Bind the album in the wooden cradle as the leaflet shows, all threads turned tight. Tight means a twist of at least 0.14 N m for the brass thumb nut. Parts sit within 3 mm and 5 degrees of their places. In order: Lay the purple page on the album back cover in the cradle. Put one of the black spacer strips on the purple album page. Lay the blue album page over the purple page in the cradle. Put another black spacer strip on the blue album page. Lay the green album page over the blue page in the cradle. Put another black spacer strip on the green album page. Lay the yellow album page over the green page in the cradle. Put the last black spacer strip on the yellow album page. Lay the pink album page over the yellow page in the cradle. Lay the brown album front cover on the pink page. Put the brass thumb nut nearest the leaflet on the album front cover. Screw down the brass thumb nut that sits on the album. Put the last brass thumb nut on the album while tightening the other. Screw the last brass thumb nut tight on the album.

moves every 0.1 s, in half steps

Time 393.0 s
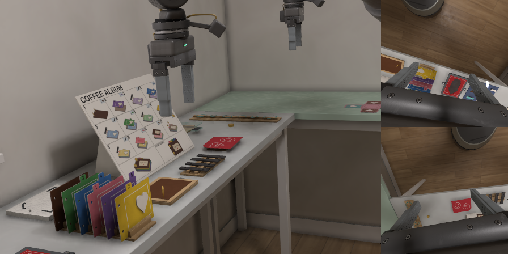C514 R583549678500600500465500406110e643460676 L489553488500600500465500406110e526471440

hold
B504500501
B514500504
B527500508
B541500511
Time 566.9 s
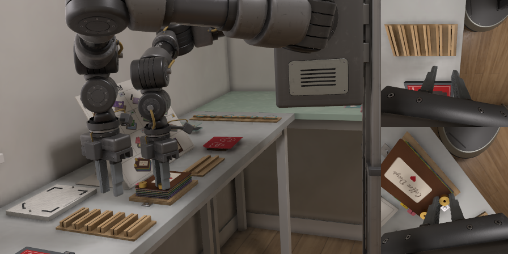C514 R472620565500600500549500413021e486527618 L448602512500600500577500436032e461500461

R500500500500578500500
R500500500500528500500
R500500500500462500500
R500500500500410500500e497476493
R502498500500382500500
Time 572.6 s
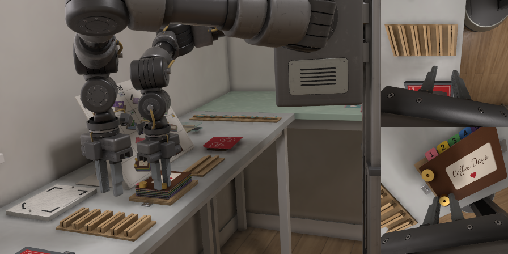C514 R471620565500600500575500566021e486527618 L448602512500600500577500436032e461500461

R500500500500624500500e500492500
R500500500500624500500e500500500
R500500500500624500500e500498500
R500500500500624500500e500502500
R500500500500624500500e500502500
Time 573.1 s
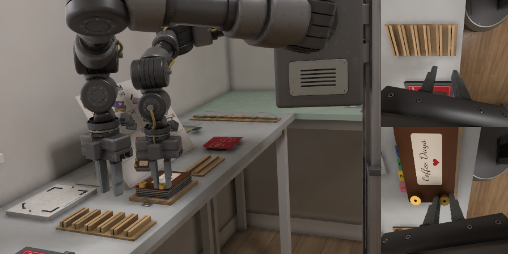C514 R472620565500600500595500468021e486526618 L448601512500600500577500436032e461500461

R500500500500624500500e500498500
R500500500500624500500e500502500
R500500500500622500500
R500500500500618500511e503522507
R500500500500578500500
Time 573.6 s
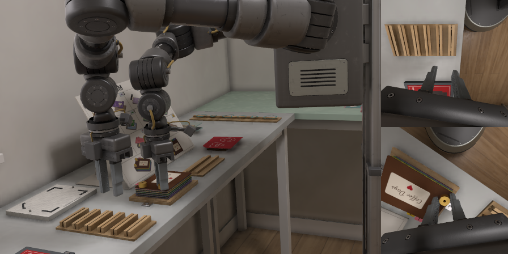C514 R471620565500600500524500403031e486529619 L448601512500600500577500436032e461500461

R500500500500528500500
R500498500500462500500
R500498500500412500500
R502500500500382500500e497468491
R502500500498376500500
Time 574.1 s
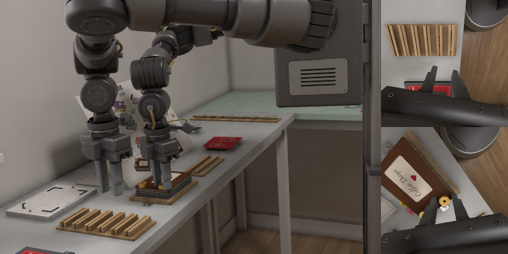C514 R472620565500600500568500427032e486526618 L448601512500600500577500436032e461500461

R500498500500376500500
R500500500500376500500
R500500500500376500500e499464484
R500500500500376500500
R500498500500376500500
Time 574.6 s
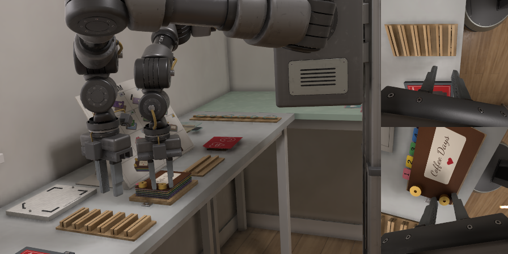C514 R471620565500600500597500522032e485518615 L448602512500600500577500436032e461500461

R502498500500376500500
R502500502500376500500e502484490
R500500502500376500500e500496498
R500500500500376500500e500504502
R500500500500376500500e500502500
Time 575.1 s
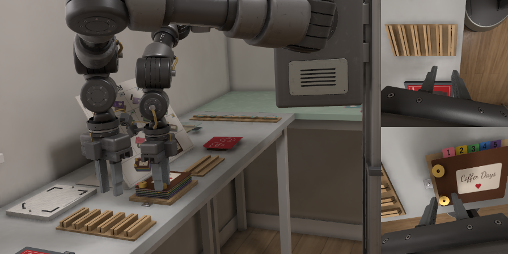C514 R471620565500600500530500595032e486515613 L448602512500600500577500436032e461500461

R502500500500376500500e500502502
R500498500500376500500e500502502
R500500500500378500500e500504502
R500500500498376500500e499502506
R500500500500376500500e500498498
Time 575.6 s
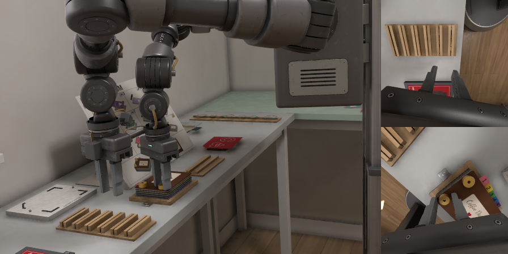C514 R471620565500600500433500574032e486515613 L448601512500600500577500436032e461500461

R500500500500376500500e500502500
R500500498500376500500e501500496
R500500500500376500500e500502502
R500500500500376500500e498496502
R502500500500376500500e498496502
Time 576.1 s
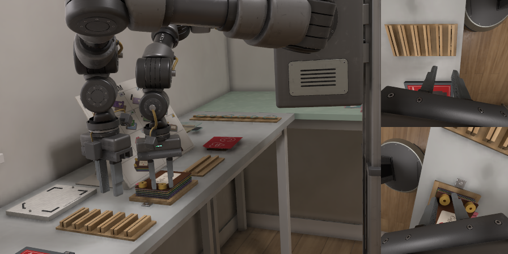C514 R471620565500600500402500480032e486515613 L448601512500600500577500436032e461500461

R502498500500376500500e500498500
R502500500500376500500
R500500500500376500500
R500498502500382500486
R500498500500420500500
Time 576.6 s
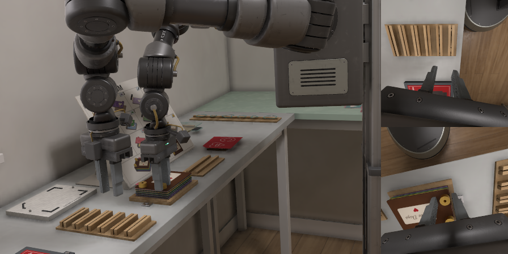C514 R472620565500600500465500406032e486511611 L448601512500600500577500436032e461500461

R500500500500464500500
hold
hold
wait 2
R500500502500546500500
R500500502500594500500
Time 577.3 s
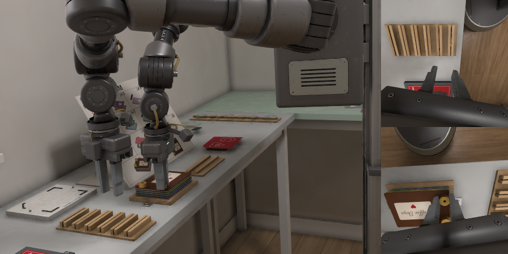C514 R472619565500600500465500406021e486510610 L448601512500600500577500436032e461500461

R500500502500622500500
R500500502500622500500
R500500502500622500500
R500500502500624500500
R499500504500624500500
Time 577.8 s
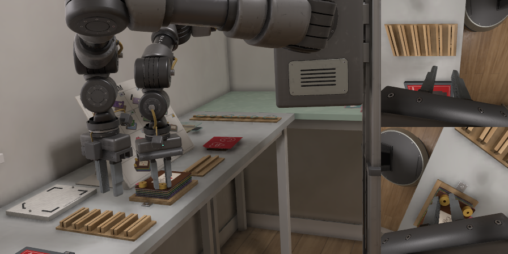C514 R471619564500600500402500482021e485519615 L448601512500600500577500436032e461500461

R499500504500624500500
R501500504500624500500
R501500504500624500500
R502500502500624500500e501518506
R502500502500624498500e500510500
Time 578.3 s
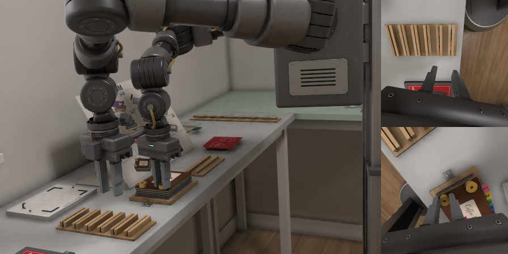C514 R471620564500600499435500576021e486527619 L448602512500600500577500436032e461500461

R502500502500624498500e499498496
R502500502500624498500e500500500
R502500502500624500500e499494496
R502500500500624500500e500500498
R502500500500624500500e499498494
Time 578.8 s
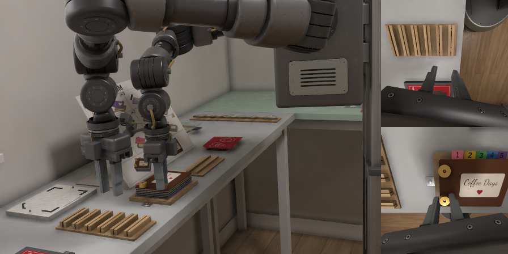C514 R471620565500600500533500594021e486526618 L448601512500600500577500436032e461500461

R502500500500622498500e500504498
R502500500500622498500e500500500
R502500500500624500500e499498496
R502500500500624500500e499498496
R500500498500624500500e500498498
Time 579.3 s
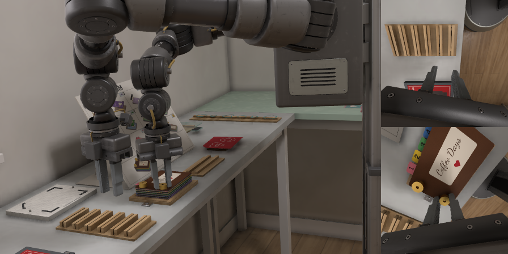C514 R471620565500600500598500520021e486526618 L448601512500600500577500436032e461500461

R500500498500624500500e500506498
R500500498500624500500e500502498
R500500500500624500500e500502500
R500500500500624500500e500498500
R500500500500624500500e501504504
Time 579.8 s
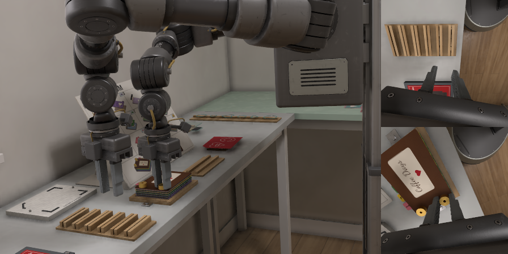C514 R472620565500600500567500425021e486527618 L448602512500600500577500436032e461500461

R500500500500616500511
R500500502500578500500
R500500502500528500500
R500500500500462500500e499486496
R500500498500412500500
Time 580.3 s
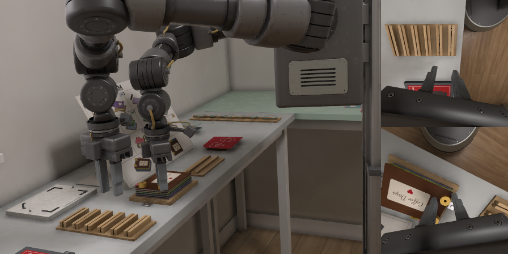C514 R471620565500600500526500404032e486528618 L448601512500600500577500436032e461500461

R500500498498384500500
R502500500498376500500e497468493
R500498502500376500500
R500498502500376500500
R500500500500376500500e499462482
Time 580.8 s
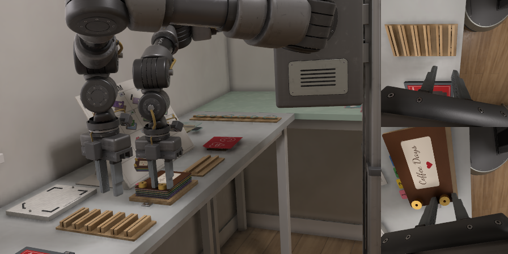C514 R471620565500600500596500471032e486521616 L448601512500600500577500436032e461500461

R502500498500376500500
R500498500500378502500
R500498500500378500500e499484494
R500500502500376500500e500496498
R502500500500376500500e500498498
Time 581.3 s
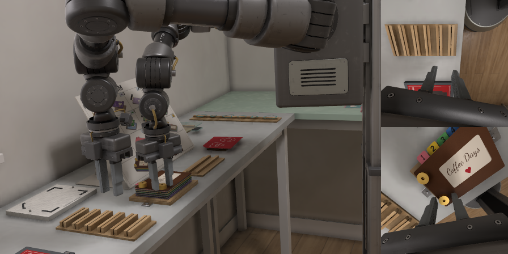C514 R471620565500600500574500568032e486515613 L448601512500600500577500436032e461500461

R500500500500374500500e500502500
R500498500500374500500e499504504
R500500500500376500500e499506504
R500500500500378500500e497504506
R500500500500376500500
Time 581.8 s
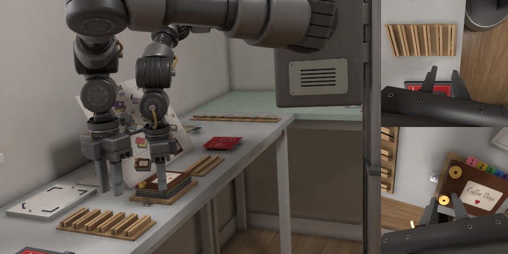C514 R471619565500600500479500598032e486515613 L448601512500600500577500436032e461500461

R502500500500376500500e500500500
R500500500500376500500e500504502
R500500500500376500500
R500500500500376500500e500502500
R500498500500378500500
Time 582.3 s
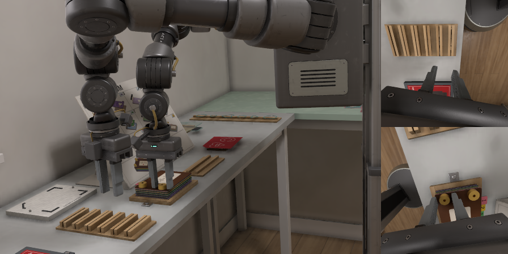C514 R471620565500600500405500530032e486514612 L448601512500600500577500436032e461500461

R502500502500378500500e499504506
R500500500500374500500e500504502
R502500500500376500500
R500500500500376500500
R500498500500378500500
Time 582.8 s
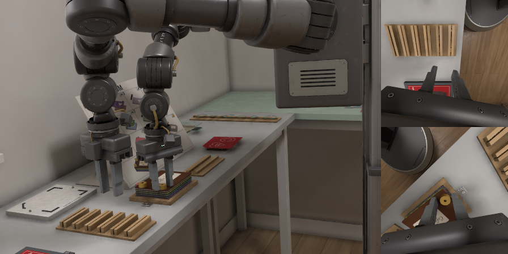C514 R472620565500600500425500433032e486513612 L448601512500600500577500436032e461500461

R500500500500384500478
R500500500500420500500
R500500500
R500500502500492500500
hold
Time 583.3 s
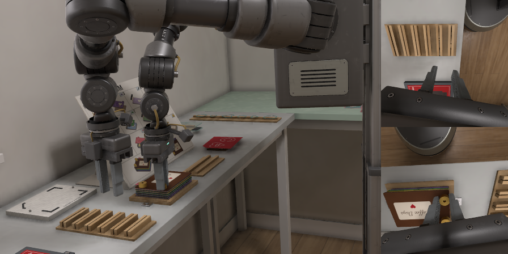C514 R471620565500600500472500404021e486509609 L448601512500600500577500436032e461500461

hold
hold
hold
R500500500500544500500
R500500500500588500500
R500500502500614500500
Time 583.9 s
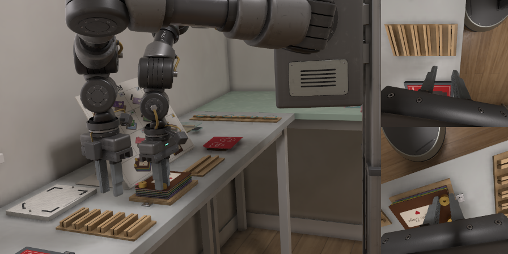C514 R471620565500600500440500420021e486511610 L448601512500600500577500436032e461500461

R500500502500616500500
R500500502500618500500
R502500502500618500500
R502500502498616500500
R500500502498616500500
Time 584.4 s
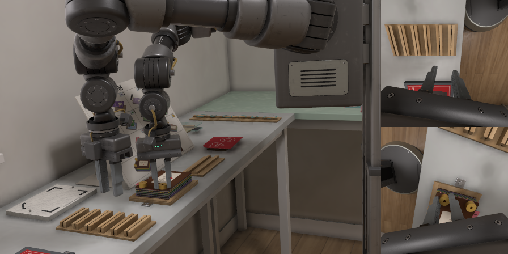C514 R471620565500600500400500505021e485519615 L448601512500600500577500436032e461500461

R500500502500618500500
R502500502500618500500
R502500502500616500500
R502500502500616500500e501518504
R502500502500616500500e501510504
